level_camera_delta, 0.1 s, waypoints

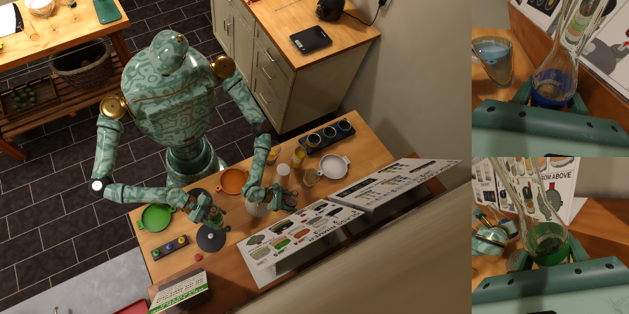R -70 1237 318, 86 35 -38, -41 0 -91, 57. L 260 1335 423, 93 33 -13, -14 1 -99, 57. Base. Camera 1444, 0 90 44, 100 0 0

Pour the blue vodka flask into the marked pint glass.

R499498501500500500490 L499469501499500500490 B500500500
